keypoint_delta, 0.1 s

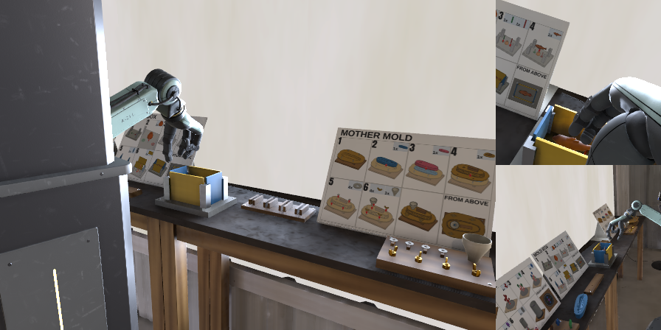R -212 215 1026, -26 94 24, 55 -6 83, 41, tips 19 26 148, 31 86 150, 9 86 149, -13 48 79. Base. Camera 402, 0 23 97, 100 -1 0

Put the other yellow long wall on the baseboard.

R477485461500499502495501495t500499500i500499500m500499500r500500500 B500500500
